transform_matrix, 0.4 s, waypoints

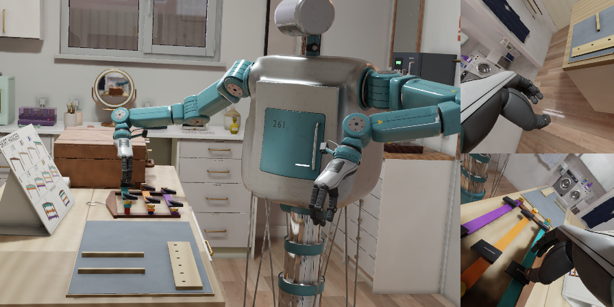R 126 -655 82, 1 0 -100, 68 74 1, 34, tips 15 22 124, 24 72 125, 7 72 125. L 420 273 172, 0 1 -100, -100 0 0, 34, tips 15 -22 124, 23 -72 125, 7 -72 125. Base. Camera 1704 910 530, -81 -57 -15, -58 81 5
right matrix: -0.736 0.677 0.006 0.126 0.677 0.736 0.003 -0.655 -0.002 0.006 -1.000 0.082; gripper: 0.034; thumb: 0.015 0.022 0.124; index: 0.024 0.072 0.125; middle: 0.007 0.072 0.125
left matrix: -0.002 -1.000 0.004 0.420 -1.000 0.002 0.006 0.273 -0.006 -0.004 -1.000 0.172; gripper: 0.034; thumb: 0.015 -0.022 0.124; index: 0.023 -0.072 0.125; middle: 0.007 -0.072 0.125
base: 0.000 0.000 0.000

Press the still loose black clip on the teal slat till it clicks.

right matrix: -0.736 0.677 0.008 0.127 0.677 0.736 0.004 -0.654 -0.003 0.008 -1.000 0.080; thumb: 0.016 0.023 0.124
left matrix: -0.011 -1.000 0.004 0.421 -1.000 0.011 0.007 0.273 -0.007 -0.004 -1.000 0.172; thumb: 0.015 -0.021 0.124; index: 0.024 -0.071 0.125
